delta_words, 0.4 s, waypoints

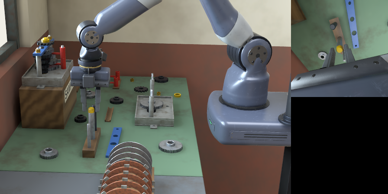R -154 539 1305, -1 100 0, 100 1 -3, 28. Camera 669, 1 36 93, 100 -2 0

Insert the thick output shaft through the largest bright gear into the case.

R down 18 tipaway 0
